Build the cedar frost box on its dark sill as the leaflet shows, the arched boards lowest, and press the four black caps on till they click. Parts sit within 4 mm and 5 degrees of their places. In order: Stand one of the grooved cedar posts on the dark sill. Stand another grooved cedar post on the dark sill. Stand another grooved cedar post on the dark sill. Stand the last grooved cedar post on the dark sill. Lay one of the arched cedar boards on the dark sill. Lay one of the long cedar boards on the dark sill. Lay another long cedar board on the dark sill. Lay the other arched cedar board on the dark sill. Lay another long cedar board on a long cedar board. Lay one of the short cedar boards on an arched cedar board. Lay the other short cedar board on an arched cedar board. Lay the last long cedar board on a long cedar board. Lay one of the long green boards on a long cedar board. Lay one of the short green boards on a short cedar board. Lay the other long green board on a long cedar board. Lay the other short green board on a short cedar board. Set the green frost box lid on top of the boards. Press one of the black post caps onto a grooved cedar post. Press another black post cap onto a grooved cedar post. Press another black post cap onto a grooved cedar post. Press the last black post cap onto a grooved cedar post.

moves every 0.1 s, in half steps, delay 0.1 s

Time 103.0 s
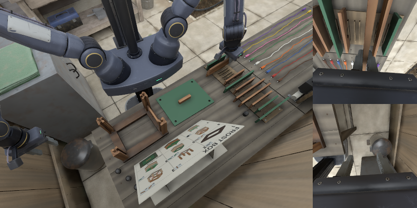C562 R375647281500600500416500446056e367548347 L585663399530594518447500585008e555542427

L424454434e475484487
L423458432e491492487
L422460428
L422466428
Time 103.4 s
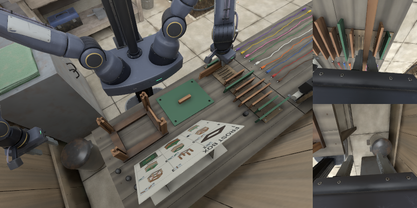C562 R375647281500600500416500446056e367548347 L568653384530594518447500585008e549538424

L422470428
L419470425
L420472426
L422474428
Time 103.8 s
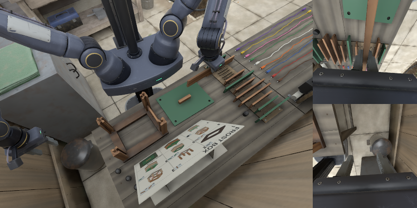C562 R375647281500600500416500446056e367548347 L552647369530594518447500585008e555541417

L419474425
L419476425e525538399
L417478426
L417480426
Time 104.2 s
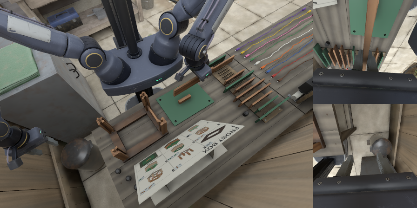C562 R375648281500600500416500446056e367548347 L535641354529594519446500584008e562548398

L417480426
L419482425
L420484426e463530405
L420484426e455532408
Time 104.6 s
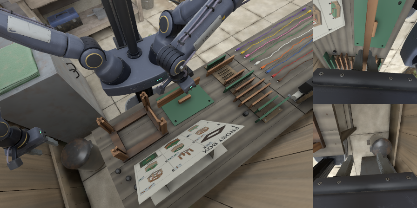C562 R374647281500600500416500446056e367548347 L517638338529594519446500584008e557553376

L420484426e446530414
L418486423
L422488425
L420490424
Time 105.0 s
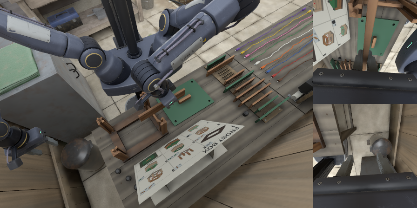C562 R374647281500600500416500446056e367548347 L500635322529594519446500584008e546560358

L422492425
L422496425499500501500e417540440
L429502430e418544448
L442514442
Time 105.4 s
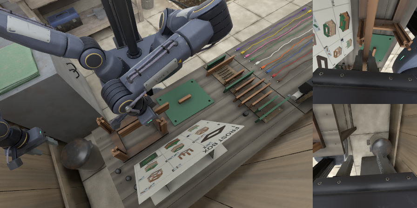C562 R374648281500600500416500446056e367548347 L483634307529594519446499584008e529566345

L460524458
L480524478
L495518494
L501510501500500500500
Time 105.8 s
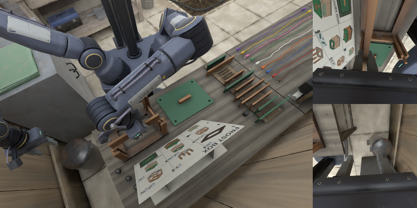C562 R374648281500600500416500446056e367548348 L475638299529594519446500584008e517573339

hold
L501498501
hold
hold
L503502503499500501500
